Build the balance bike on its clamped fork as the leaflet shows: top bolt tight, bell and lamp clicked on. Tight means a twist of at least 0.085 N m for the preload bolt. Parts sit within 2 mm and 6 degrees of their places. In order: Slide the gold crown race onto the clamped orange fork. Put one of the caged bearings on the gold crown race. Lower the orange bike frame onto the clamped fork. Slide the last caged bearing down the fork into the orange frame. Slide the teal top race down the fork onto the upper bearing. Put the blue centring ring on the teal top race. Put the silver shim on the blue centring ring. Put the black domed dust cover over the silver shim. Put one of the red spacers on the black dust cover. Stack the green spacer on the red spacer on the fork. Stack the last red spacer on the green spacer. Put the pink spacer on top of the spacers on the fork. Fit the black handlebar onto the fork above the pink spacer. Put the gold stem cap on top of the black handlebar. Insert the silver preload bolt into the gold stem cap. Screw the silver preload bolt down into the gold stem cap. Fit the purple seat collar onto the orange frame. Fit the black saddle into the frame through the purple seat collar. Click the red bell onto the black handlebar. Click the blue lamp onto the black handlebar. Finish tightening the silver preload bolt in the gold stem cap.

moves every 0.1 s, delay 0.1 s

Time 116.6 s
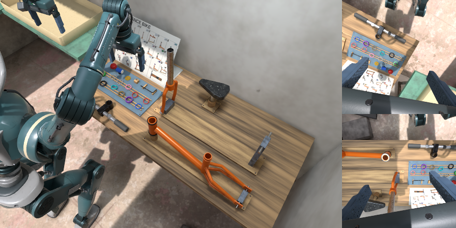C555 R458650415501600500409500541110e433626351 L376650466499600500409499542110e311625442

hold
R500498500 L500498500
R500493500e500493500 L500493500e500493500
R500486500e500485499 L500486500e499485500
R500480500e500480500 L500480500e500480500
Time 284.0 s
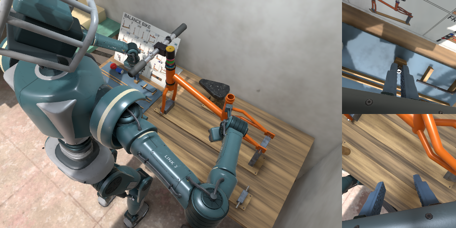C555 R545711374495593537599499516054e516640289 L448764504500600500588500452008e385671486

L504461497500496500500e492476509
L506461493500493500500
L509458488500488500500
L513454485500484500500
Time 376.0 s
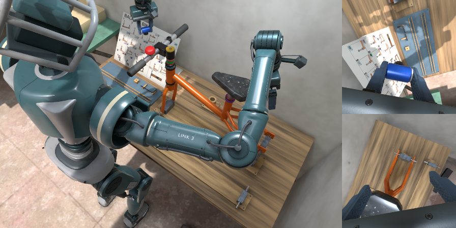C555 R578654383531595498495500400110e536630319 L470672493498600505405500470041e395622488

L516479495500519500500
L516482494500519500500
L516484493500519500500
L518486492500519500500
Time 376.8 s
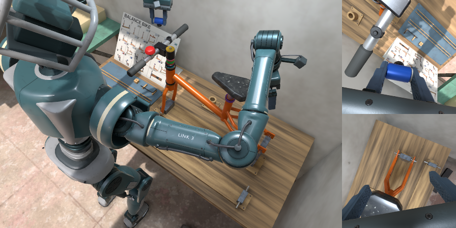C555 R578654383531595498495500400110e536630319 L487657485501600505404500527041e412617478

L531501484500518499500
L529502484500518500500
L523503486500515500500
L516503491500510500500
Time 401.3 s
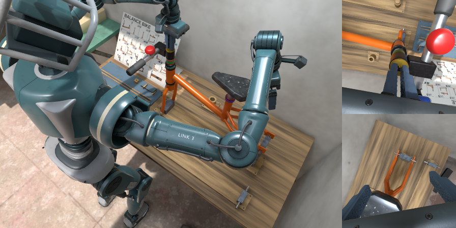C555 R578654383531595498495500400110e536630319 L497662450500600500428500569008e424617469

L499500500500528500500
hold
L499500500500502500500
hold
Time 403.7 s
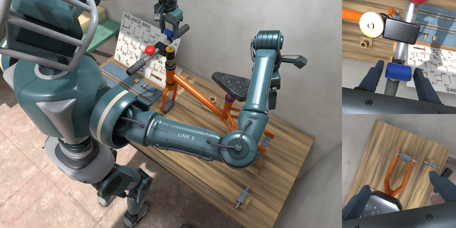C555 R578654383531595498495500400110e536630319 L496662471504600504424500565056e419618473

L500500500500500500460
L500500500500500500460
L500500500500500500460
L500500500500500500460
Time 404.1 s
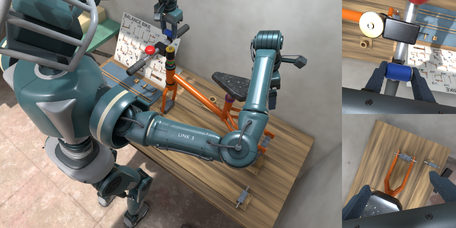C555 R578654383531595498495500400110e536630319 L496662471504600504424500565042e419618473

L500500500500500500490
L500500500500500500490
L500500500500500500490
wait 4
L500500500500499500500
L499500500
L499500500500498500500
L498500500
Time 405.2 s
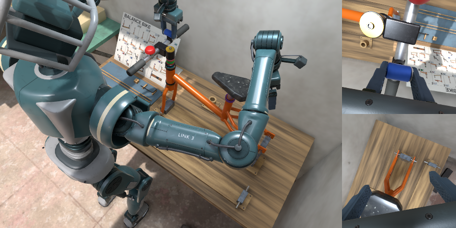C555 R578654383531595498495500400110e536630319 L496662471504600504423500564041e419618473

L498500500500498500500
L499500500500498500500
L499500500
hold
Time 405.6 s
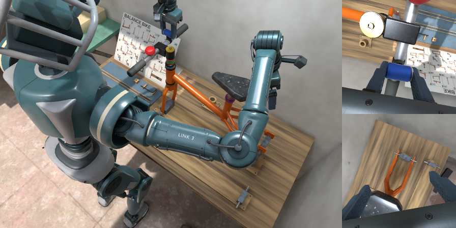C555 R578654383531595498495500400110e536630319 L495662471504600505422500562041e419617474

hold
L500500500499499500513
hold
L500500500500500500500
hold
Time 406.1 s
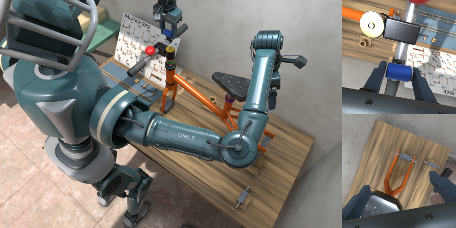C555 R578654383531595498495500400110e536630319 L495662471503600504421500561051e419618474

L500492500
L499479500
L489472501
L473474503
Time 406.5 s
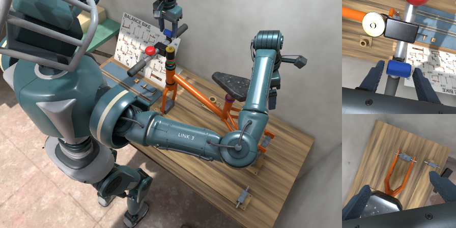C555 R578654383531595498495500400110e536630319 L495658471503600504421500562054e419616473

L460480506
L454487507
L453490507
L453490506
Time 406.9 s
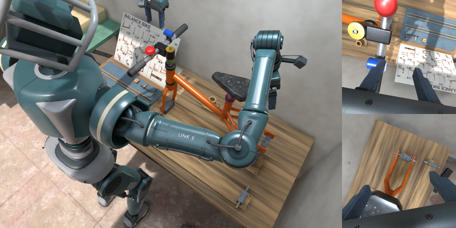C555 R578654383531595498495500400110e536630319 L479649473504600505421500562054e404611480

L457491506e460497511
L465493505e467496506
L477496503
L490498502
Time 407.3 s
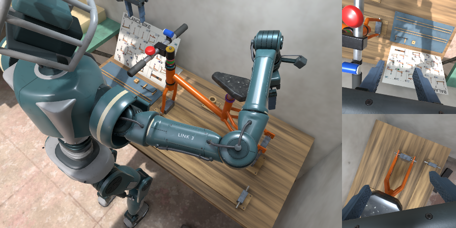C555 R578654383531595498495500400110e536630319 L461645476504600504421500562054e387610486

hold
hold
hold
hold
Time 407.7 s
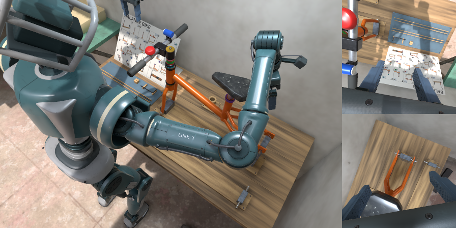C555 R578654383531595498495500400110e536630319 L459645477503600504421500562054e385610486

hold
hold
hold
hold
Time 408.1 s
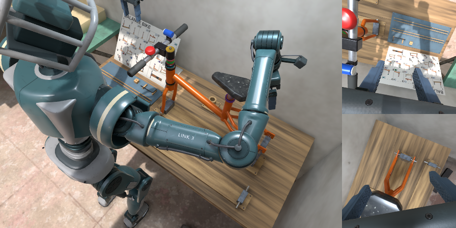C555 R578654383531595498495500400110e536630319 L459645477503600504421500562054e385610486

hold
hold
hold
hold
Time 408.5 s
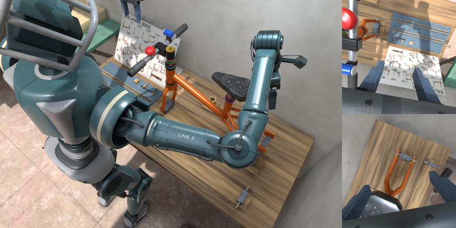C555 R578654383531595498495500400110e536630319 L459645477503600504421500562054e385610486

done
